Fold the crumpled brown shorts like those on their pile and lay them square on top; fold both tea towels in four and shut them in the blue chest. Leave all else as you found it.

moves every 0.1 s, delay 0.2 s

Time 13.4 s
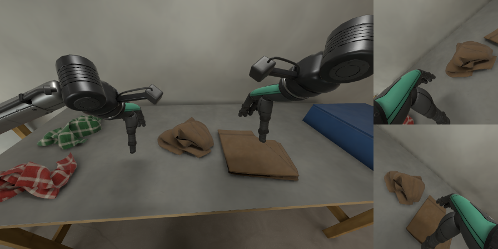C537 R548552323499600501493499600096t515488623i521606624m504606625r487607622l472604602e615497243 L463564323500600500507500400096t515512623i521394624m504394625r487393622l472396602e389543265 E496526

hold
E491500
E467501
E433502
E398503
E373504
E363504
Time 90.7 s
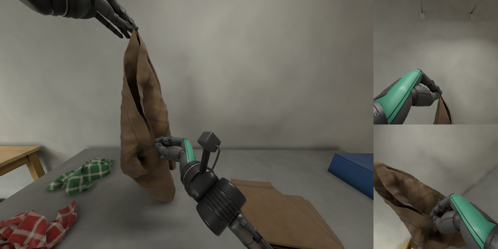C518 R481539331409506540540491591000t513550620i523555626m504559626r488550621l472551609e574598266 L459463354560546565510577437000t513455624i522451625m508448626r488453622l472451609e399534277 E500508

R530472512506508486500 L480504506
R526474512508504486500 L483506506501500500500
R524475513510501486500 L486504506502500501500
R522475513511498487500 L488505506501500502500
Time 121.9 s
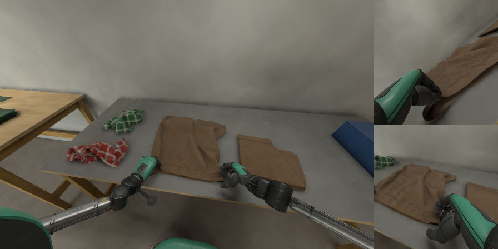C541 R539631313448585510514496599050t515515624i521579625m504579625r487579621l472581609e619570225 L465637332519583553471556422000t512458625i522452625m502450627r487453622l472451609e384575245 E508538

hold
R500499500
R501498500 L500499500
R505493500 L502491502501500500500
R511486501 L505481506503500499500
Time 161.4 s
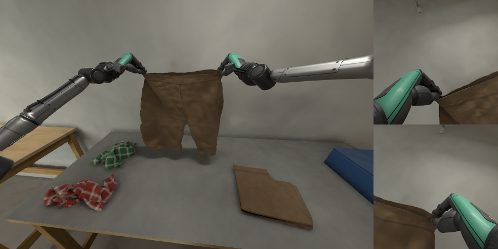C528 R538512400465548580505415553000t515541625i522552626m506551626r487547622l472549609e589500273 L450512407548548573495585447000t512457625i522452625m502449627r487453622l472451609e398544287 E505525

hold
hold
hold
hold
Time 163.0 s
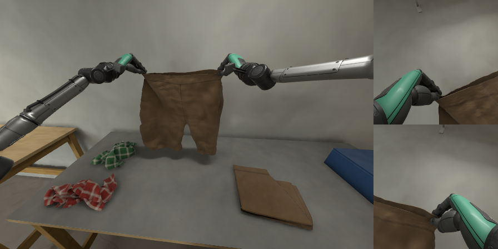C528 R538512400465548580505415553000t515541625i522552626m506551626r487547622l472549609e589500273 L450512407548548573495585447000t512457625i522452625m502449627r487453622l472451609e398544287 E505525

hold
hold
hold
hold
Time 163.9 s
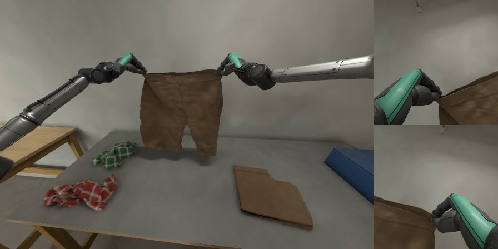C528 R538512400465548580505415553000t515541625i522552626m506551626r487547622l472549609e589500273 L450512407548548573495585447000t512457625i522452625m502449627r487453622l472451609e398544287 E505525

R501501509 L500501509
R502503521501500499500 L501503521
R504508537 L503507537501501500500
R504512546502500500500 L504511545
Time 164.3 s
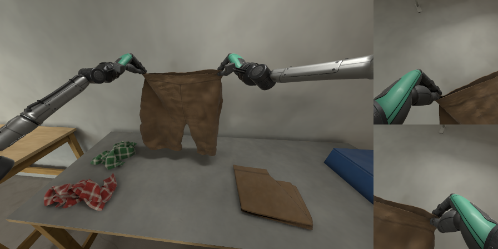C528 R538512402465548580505415553000t515541625i522552626m506551626r487547622l472549609e588503277 L450512410548548573495585448000t512457625i522452625m502449627r487453622l472451609e401544290 E505525

R505516541 L504517540502500500500
R505517529502500500500 L503518529
R502513520503500500500 L500516521502499500500
R502514514 L500515514
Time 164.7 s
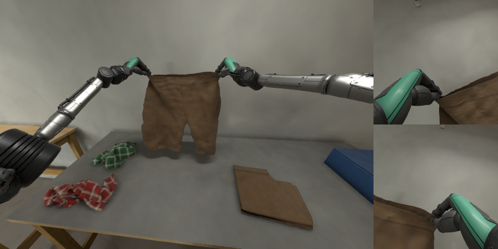C528 R539518418465548581504415552000t515541625i522552626m506551626r487547622l472549609e580519287 L451518425549547574495586449000t512457625i522452625m502449627r487453622l472451609e420544299 E505525

R502520502500501501500 L500520501500500500500
R502525489498501501500 L499524489498500501500
R500526480497501500500 L497526480497499501500
R498529471495500500500 L497527470496500500500e451525476
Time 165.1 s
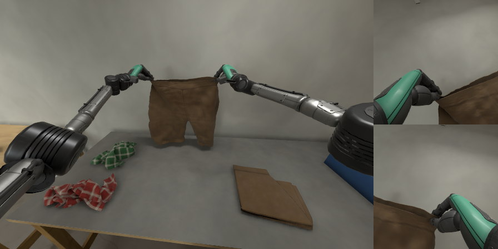C528 R539525422464547581505414551000t515541625i522552626m506551626r487547622l472549609e580526289 L451525429549547574495586449000t512457625i522452625m502449627r487453622l472451609e423547301 E505525

R497532463494499501500 L497531462495501500500
R498535460494499501500e526484481 L497537459494501500500
R498537461494499501500 L498539460493501500500
R498538463494499501500 L498541461493502500500
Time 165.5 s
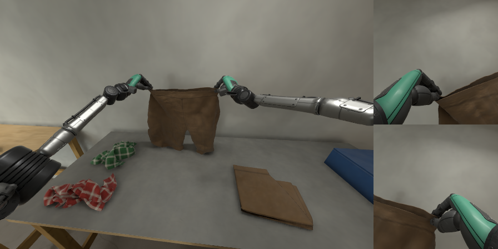C528 R539538410464551578506418557000t515541625i522552626m506551626r487547622l472549609e590520283 L450537418548551571495583444000t512457625i522452625m502449627r487453622l472451609e404554290 E505525

R497539463494499501500 L498541462493502500500
R497538464494499501500 L499542461493502500500
R496538464494498501500 L499541461493502499500
R497539464494498501500 L498540461493502500500
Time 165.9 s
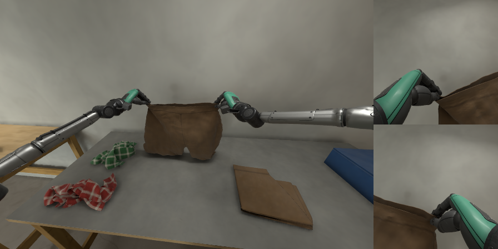C528 R538554395463557573506423563000t515541625i522552626m506551626r487547622l472549609e598519277 L449554404549557566495578437000t512457625i522452625m502449627r487453622l472451609e391558278 E505525

R497539464494498501500e519517489 L498541462493501500500
R497539464494499501500e519521489 L499541463494501500500
R497539465494499502500e517521490 L499542463494502500500
R497538465494499502500e515522490 L499540463493502500500
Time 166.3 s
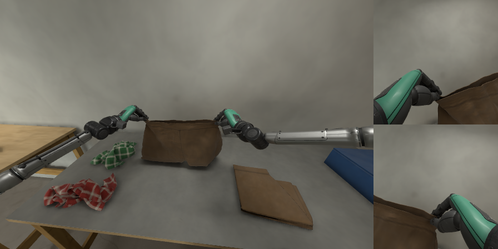C528 R537571381461562568506428569000t515541625i522552626m506551626r487547622l472549609e605525273 L447570389550562560494572431000t512457625i522452625m502449627r487453622l472451609e386566266 E505525

R497537465494498502500e514521489 L498540462493502500500
R496540464493498501500e511521491 L498543462492501500500
R496537465493499501500e511522489 L498539463493501499500
R497541465492499501500e511524489 L499543463492501500500
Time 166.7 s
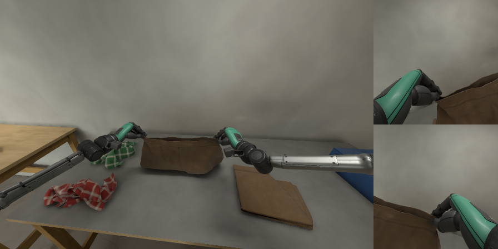C528 R536587367459567562507435576000t515541625i522552626m506551626r487547622l472549609e611533269 L446587375551567554493565425000t512457625i522452625m502449628r487453622l472451609e382569254 E505525

R497539466493499502500 L499541464492502500500
R497540466493499502500 L499543464491502500500
R496538466493499502500e506522490 L498540464491502500500
R497539465492499502500e506522489 L498541463491501500500
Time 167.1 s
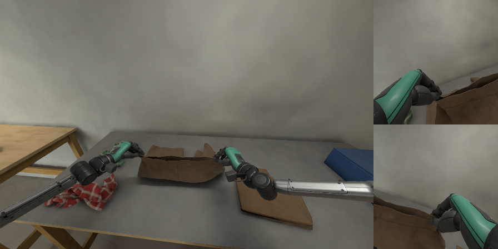C528 R534604353457572554508443582000t515541625i522552626m506551626r487547622l472549609e614542266 L445603361551572546493557418000t512457625i522451625m502449628r487453622l472451609e380571243 E505525

R497538464492499502500 L499539462492501499500
R497536462492499502500t505539478e505518489 L498537460492501499500
R497534460492499501500e506520485 L497534459491501500500
R497531459491499501500 L497532457490501501500
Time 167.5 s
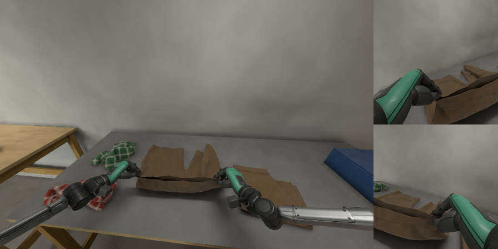C528 R533620338455577546509453588000t515541624i522552626m506551626r487547622l472549609e616550262 L444620346552576538493548413000t512457625i522451625m502449628r487453622l472451609e379572234 E505525

R496528457491499501500e505515485 L497529456490501501500
R496525455490500501500e506515483 L497526454490501501500
R496522455490500501500e505512485 L497523455490500500500
R497517462492500501500 L497518462492500500500
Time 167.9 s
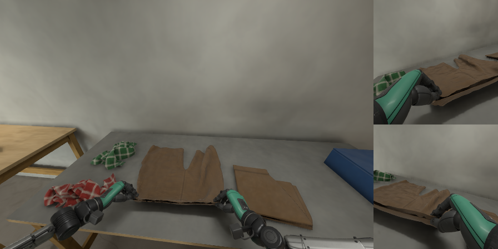C528 R531634321453581535508464593000t515541625i522552626m506551626r487547622l472549609e618557256 L443633328552581527492536407000t512456625i522451625m502449628r487453622l472451609e378568224 E505525

R498512472495500500500 L498512472494500500500
R499506485497500500500 L499506485
hold
hold
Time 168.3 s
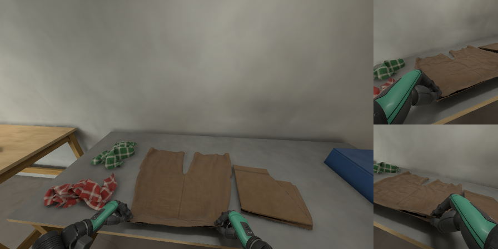C528 R530640307453584528509473596000t515541624i522552626m506551626r487547622l472549609e619560253 L442640314552583519492527404000t512456625i522451625m502449628r487453622l472451609e377565218 E505525

R500500500
hold
E501505
E504526
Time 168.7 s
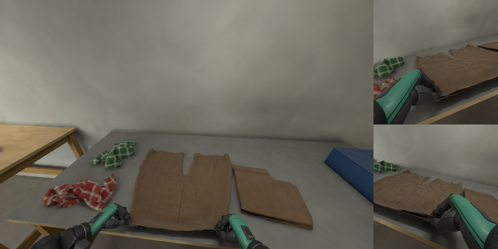C528 R530640306453584527509474596000t515541624i522552626m506551626r487547622l472549609e619560252 L441640313552584518492526404000t512456625i522451625m502449628r487453622l472451609e377565218 E505525

E508555
E511580
E511586
E509568
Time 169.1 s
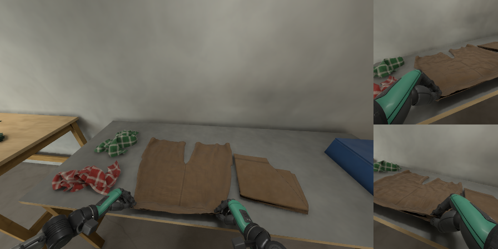C537 R532636306453584528511474596000t515541624i522552626m506551626r487547622l472549609e620556251 L444636316552584517489526404000t512456625i522451625m502449628r487453622l472451609e377561223 E506534

hold
hold
hold
hold
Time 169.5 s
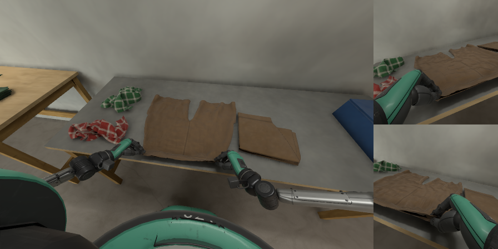C551 R534632308454584530514474595000t515541624i522552626m506551626r487547622l472549609e620551250 L446631321553584516486526405000t512456625i522451625m502449628r487453622l472451609e377556229 E508548

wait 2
R501500500
R502503500
R504506501t505538478i496476488m499487493
Rt503527486i497485493m498494495r500505500l499505501
Rt501503496i499504499m499508499r500511500l499513501
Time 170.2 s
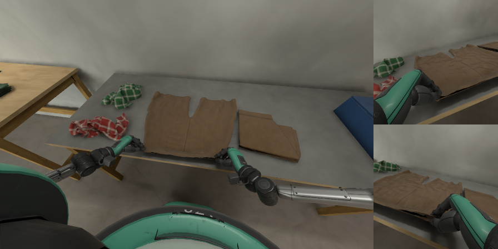C551 R535632308454584530514474595000t515541624i522552626m506551626r487547622l472549609e620551250 L447631321553584516486526405000t512456625i522451625m502449628r487453622l472451609e377556229 E508548

R501500500t500486500i500514499m501517499r499522502l500521501e501501497
Rt501482501m501516500r500516500l500516500e501501497
Rt500481502i501513499m500512500r500510499l501507499
Rt500492501i500506500m500504501l501503499
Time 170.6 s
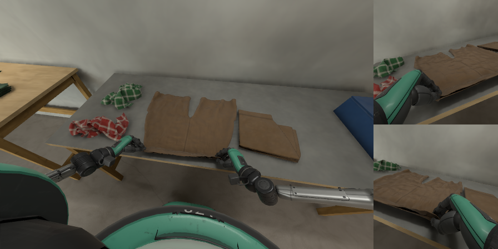C551 R536633308454584530514474596010t515536623i521561626m504562625r487563623l471565611e620552249 L447631321553584516486526405000t512456625i522451625m502449628r487453622l472451609e377556229 E508548

Rt500499500i500502500m500501500l501502499
R501499499t499500500i500501500m500501500r500502500l501504499
R504497493t500494500i500506500m500507500r500508500l500508500
R508495485t500490500i500510500m500510500r500511500l500511500
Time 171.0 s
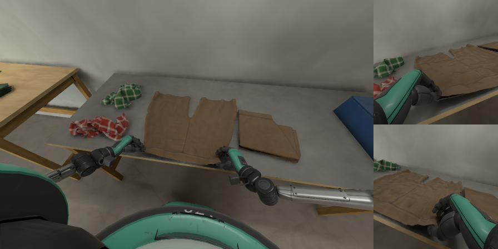C551 R536633309454584530514474596030t515524625i521569625m504569625r487569621l472570609e620552249 L446631321553584516486526405000t512456625i522451625m502449628r487453622l472451609e377556229 E508548

R511494481l500508500e510495475 L500499499
R512492481l500504500e510494470
R514483489
R517473497l500501500
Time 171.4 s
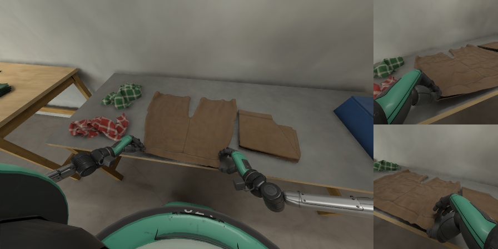C551 R539631303454584530514474596049t515515625i521579625m504578625r487579621l472581609e624550240 L446631321553584515486526405000t512456625i522451625m502449628r487453622l472451609e377556229 E508548

R517468501
R517467502
R517466502
R517468502
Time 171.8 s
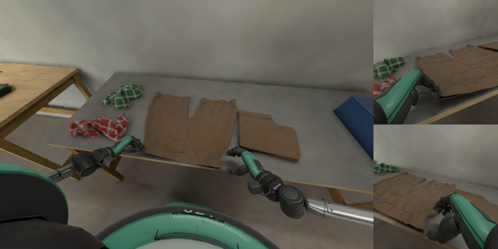C551 R546621301454584530514474596050t515514625i521579625m504579625r487580621l472582609e627542227 L447632321553584516486526405000t512456625i522451625m502449628r487453622l472451609e377556229 E508548

R511479501
hold
hold
hold
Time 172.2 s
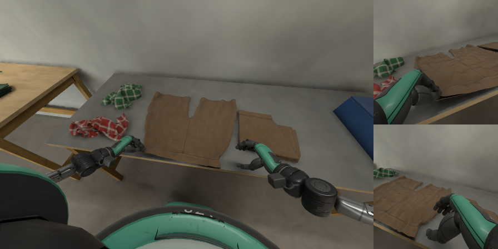C551 R551611302454584530515474596050t515514625i521579625m504579625r487580621l472582609e628537217 L447631321553584516486526405000t512456625i522451625m502449628r487453622l472451609e377556230 E508548

R500500500
hold
R498498500501499500500
R495495502502497501500
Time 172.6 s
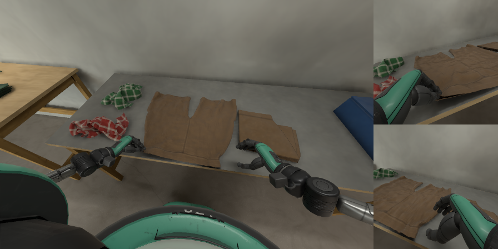C551 R551611302454584529515474596050t515514625i521579625m504579625r487580621l472582609e628537217 L447632321553584516486526405000t512456625i522451625m502449628r487453622l472451609e377556229 E508548

R489490505504494503500
R484485507506491505500
R478481506507488507500
R473478504508485507500
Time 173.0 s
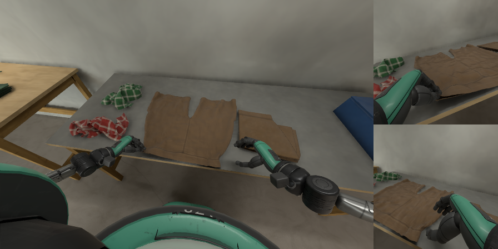C551 R547607303449580530508470595050t515514625i521579625m504579625r487580621l472582609e628537218 L447632321553584516486526405000t512456625i522451625m502449628r487453622l472451609e377556229 E508548

R469477501507482507500
R468477497506479506500e499504510
R469481493504477504500e499507508
R472487490502476500500
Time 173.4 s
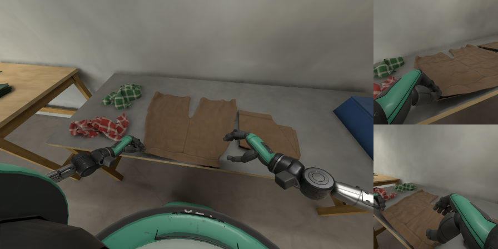C551 R534598304435572523488461591050t515514625i521579625m504579625r487580621l472582609e628538222 L447631321553584516486526405000t512456625i522451625m502449628r487453622l472451609e377556229 E508548

R478493489500477496500e499509511
R486499492499480492500e498510511
R496508497497485486500e497512511
R505511504496491482500e497513509
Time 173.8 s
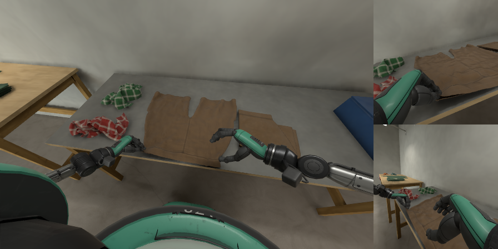C551 R525595299434575502459462583050t515514625i521579625m504579625r487580621l472582609e627541226 L447631321553584515486526405000t512456625i522451625m502449628r487453622l472451609e377556229 E508548

R517514514497498479500e497514507
R527513523498505478500e497513505
R536509532499513478500e497514503
R544504538501520479500e496514502
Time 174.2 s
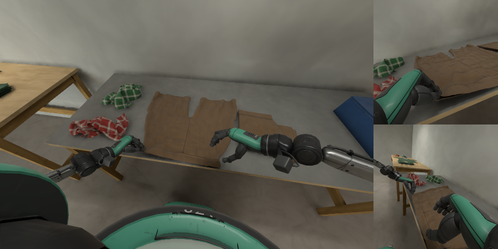C551 R532600303457590495446479582050t515514625i521579625m504579625r487580621l472582609e626547229 L446631321553584516486526405000t512456625i522451625m502449628r487453622l472451609e377556229 E508548

R549499541503525481500e496514501
R553493540505528483500e496513500
R555487537506530486500e496511500
R553484531507529489500e497511498
